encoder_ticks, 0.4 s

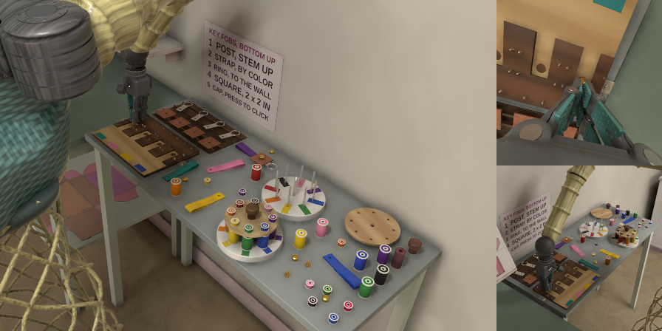R joints 98 -14 41 82 112 42 -89, 645 246 37, -1 -1 -100, 16 99 -1, 4. Torso joints 845. Base. Camera -363 -900 905, 68 46 -57, 60 -79 7
3164,1894,2514,2981,3318,2531,1036,4,845,0,0,2048

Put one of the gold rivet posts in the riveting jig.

3159,1894,2513,2977,3315,2530,1037,0,845,0,0,2048
